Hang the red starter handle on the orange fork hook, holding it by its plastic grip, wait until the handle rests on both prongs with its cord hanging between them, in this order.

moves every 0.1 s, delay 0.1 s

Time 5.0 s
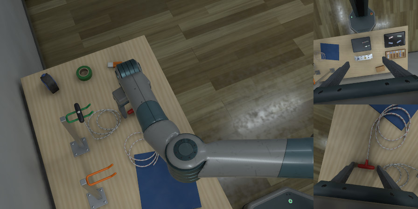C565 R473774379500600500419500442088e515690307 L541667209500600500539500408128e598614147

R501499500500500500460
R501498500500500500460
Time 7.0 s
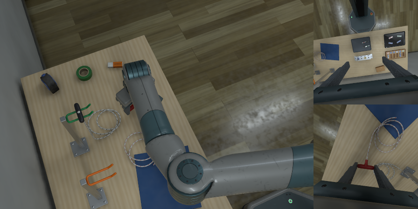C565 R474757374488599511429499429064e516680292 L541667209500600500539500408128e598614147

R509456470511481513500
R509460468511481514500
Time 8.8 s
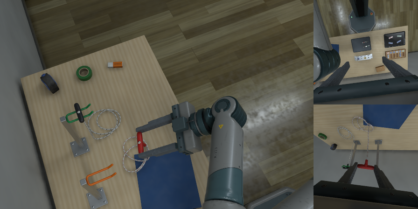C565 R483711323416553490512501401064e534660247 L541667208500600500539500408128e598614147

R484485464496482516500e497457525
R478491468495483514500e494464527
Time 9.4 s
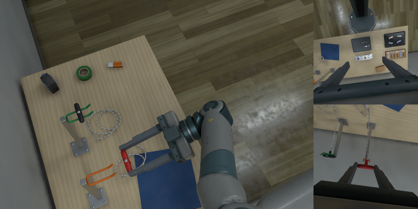C565 R473706308412531464538500407064e533643258 L541667209500600500539500408128e598614147

hold
hold
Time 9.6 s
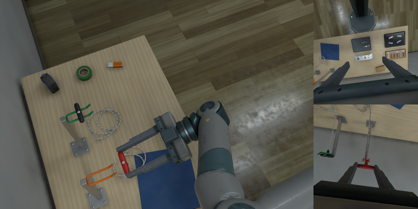C565 R472706307412529463539500408064e532642260 L541667209500600500539500408128e598614147

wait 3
R501499501
hold
hold
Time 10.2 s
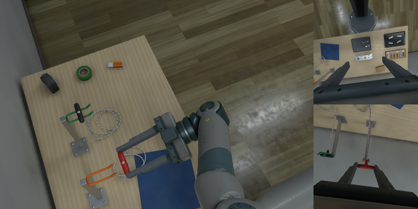C565 R472706307412529463539500408064e532642260 L541667209500600500539500408128e598614147

hold
hold
R498499498e502496500
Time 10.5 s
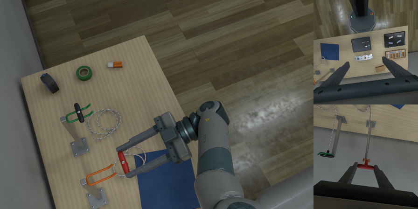C565 R472706308412529463539500408064e532642260 L541667209500600500539500408128e598614147

R492499496e503492501
R484499492e505487502
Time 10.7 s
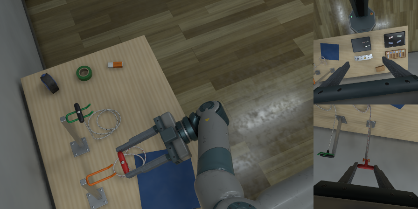C565 R472706307412529463539500408064e532642260 L541667209500600500539500408128e598614147

R476499488e506488499
R471500486e505495496
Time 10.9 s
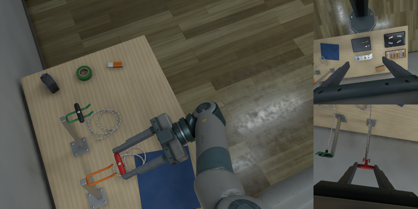C565 R470706307412529463539500408064e533640261 L541667209500600500539500408128e598614147

R468500485
R468501485
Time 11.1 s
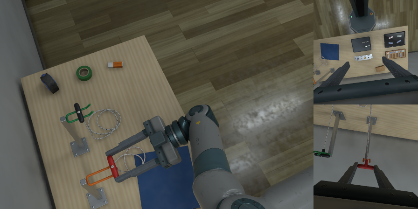C565 R464706304412529462539500408064e533638261 L541667209500600500539500408128e598614147

R471502486
R480506490500500500500
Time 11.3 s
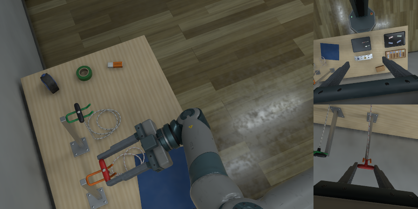C565 R460706302412529463539500408064e534639259 L541667209500600500539500408128e598614147

R491511495
R499512499
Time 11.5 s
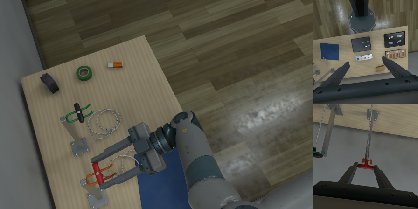C565 R455708300412529463539500408064e534640258 L541667209500600500539500408128e598614147

R503510501
R504506501
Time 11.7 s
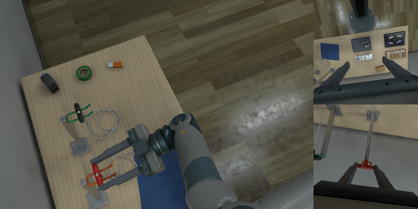C565 R455710300412529463539500408064e533641258 L541667209500600500539500408128e598614147

hold
hold
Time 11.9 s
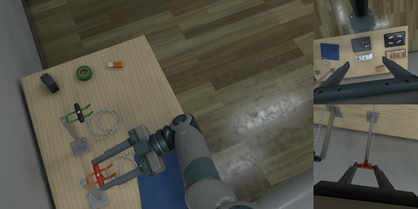C565 R455711300412529462539500408064e533642259 L541667209500600500539500408128e598614147

hold
hold
R501499500500500500536
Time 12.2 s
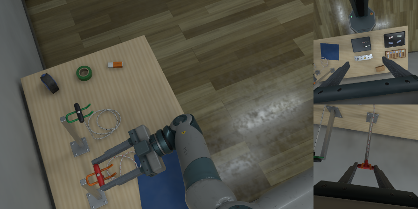C565 R455711300412529462539500408064e533643259 L541667209500600500539500408128e598614147

hold
hold
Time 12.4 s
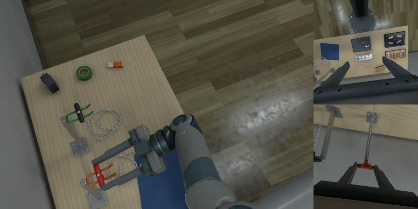C565 R455711300412529462539500408078e533643259 L541667209500600500539500408128e598614147

hold
hold
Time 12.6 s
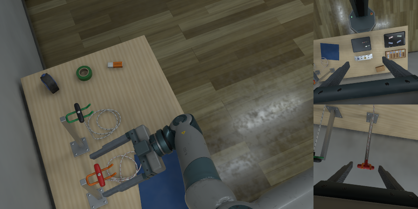C565 R455711300412529462539500408100e533643259 L541667209500600500539500408128e598614147

hold
R504498501
R507496502
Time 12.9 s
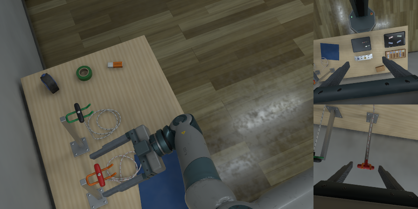C565 R455712300412529462539500408100e533643259 L541667209500600500539500408128e598614147

R514492506500500500509
R522487509
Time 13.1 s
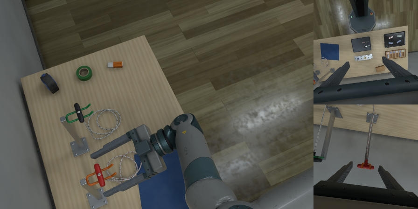C565 R456711301412529463539500408101e533643259 L541667209500600500539500408128e598614147

R531481514500500500509
R539476517
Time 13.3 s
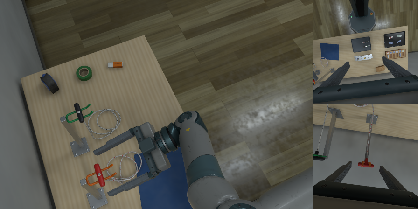C565 R458710302412530463539500408109e533641259 L541667209500600500539500408128e598614147

R543475518500500500507e504474516
R541476518e505464525
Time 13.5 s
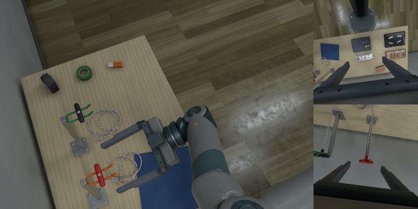C565 R464707304412530463539500408119e534639260 L541667209500600500539500408128e598614147

R534480514e506463527
R526485510e505473521
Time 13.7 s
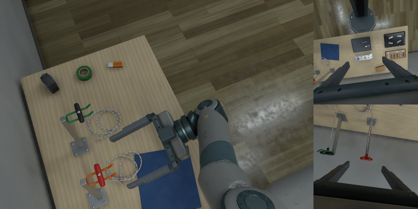C565 R472702308412530463539500408126e534634263 L541667209500600500539500408128e598614147

R517491506e503485512
hold
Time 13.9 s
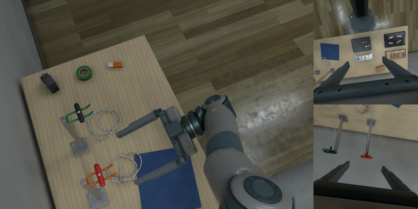C565 R476700309412530463539500408126e535628268 L541667209500600500539500408128e598614147

R504497501
R502498500
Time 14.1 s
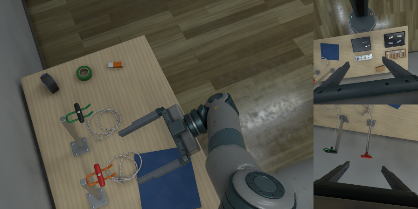C565 R477699310412530463539500408126e536626269 L541667209500600500539500408128e598614147

hold
hold
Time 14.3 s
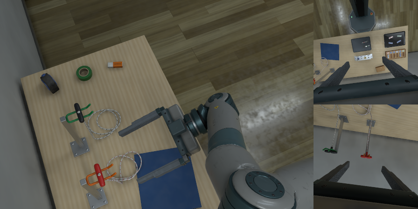C565 R477699310412530463539500408126e536626269 L541667209500600500539500408128e598614147

hold
hold
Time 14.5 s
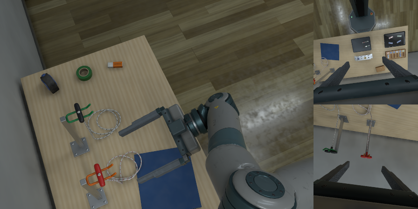C565 R477699310412530463539500408126e536626269 L541667209500600500539500408128e598614147

hold
hold
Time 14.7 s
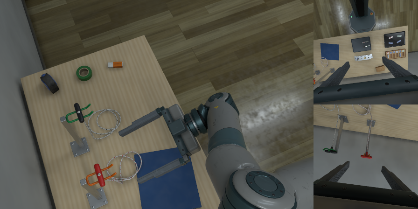C565 R477699310412530463539500408126e536626269 L541667209500600500539500408128e598614147

hold
hold
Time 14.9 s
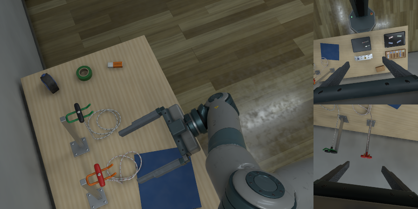C565 R477699310412530463539500408126e536626269 L541667209500600500539500408128e598614147

hold
hold
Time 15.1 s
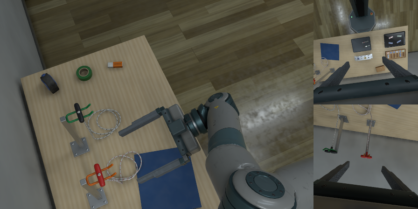C565 R477699310412530463539500408126e536626269 L541667209500600500539500408128e598614147

hold
hold
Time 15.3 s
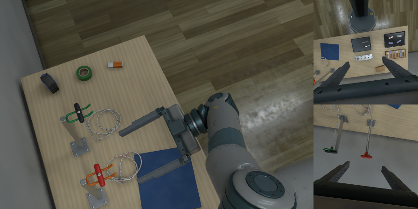C565 R477699310412530463539500408126e536626269 L541667209500600500539500408128e598614147

hold
hold
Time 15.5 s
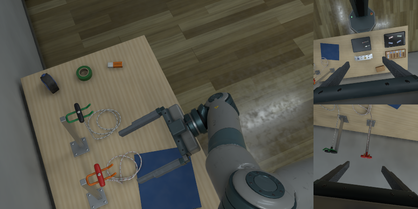C565 R477699310412530463539500408126e536626269 L541667209500600500539500408128e598614147

hold
hold
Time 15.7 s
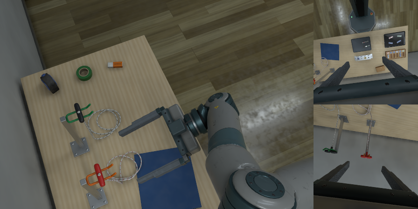C565 R477699310412530463539500408126e536626269 L541667209500600500539500408128e598614147

hold
hold
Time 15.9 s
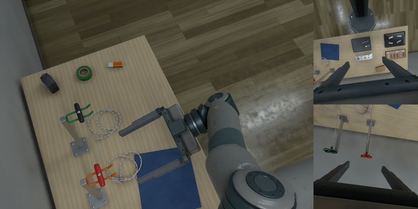C565 R477699310412530463539500408126e536626269 L541667209500600500539500408128e598614147

hold
hold
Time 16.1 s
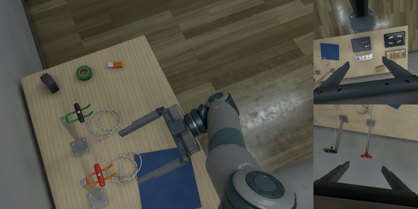C565 R477699310412530463539500408126e536626269 L541667209500600500539500408128e598614147

hold
hold
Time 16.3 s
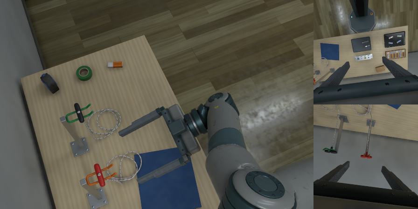C565 R477699310412530463539500408126e536626269 L541667209500600500539500408128e598614147

hold
hold
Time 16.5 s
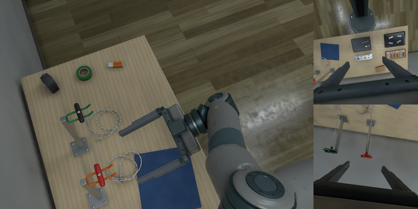C565 R477699310412530463539500408126e536626269 L541667209500600500539500408128e598614147

done
